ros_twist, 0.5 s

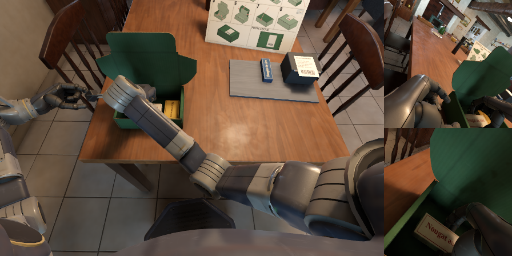R 511 104 803, -1 0 -100, 99 -17 -1, 37, tips 16 20 124, 24 72 125, 7 72 125, -10 42 56, -22 42 51. L 524 282 875, -15 -94 -31, -99 16 0, 24, tips 15 -20 124, 15 -73 125, 7 -44 74, -10 -40 66, -22 -39 60. Base. Head -9 60. Camera 99 -9 1337, 49 -8 -87, -16 -99 0

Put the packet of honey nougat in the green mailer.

right_twist: {linear: {x: -0.001, y: 0.000, z: -0.036}, angular: {x: 0.00, y: 0.00, z: 0.00}}
right_gripper: {position: 0.022}
right_thumb: {thumb_x: -0.002, thumb_y: -0.015, thumb_z: 0.004}
right_index: {index_x: 0.001, index_y: 0.008, index_z: 0.002}
right_middle: {middle_x: 0.001, middle_y: 0.008, middle_z: 0.003}
right_ring: {ring_x: 0.000, ring_y: 0.000, ring_z: 0.000}
right_little: {little_x: 0.000, little_y: 0.000, little_z: 0.000}
left_twist: {linear: {x: 0.000, y: 0.000, z: 0.000}, angular: {x: 0.00, y: 0.00, z: 0.00}}
left_gripper: {position: 0.024}
left_thumb: {thumb_x: 0.000, thumb_y: 0.000, thumb_z: 0.000}
left_index: {index_x: 0.000, index_y: 0.000, index_z: 0.000}
left_middle: {middle_x: 0.000, middle_y: 0.000, middle_z: 0.000}
left_ring: {ring_x: 0.000, ring_y: 0.000, ring_z: 0.000}
left_little: {little_x: 0.000, little_y: 0.000, little_z: 0.000}
cmd_vel: {linear: {x: 0.000, y: 0.000}, angular: {z: 0.000}}
head: {pan: 0.00, tilt: 0.00}
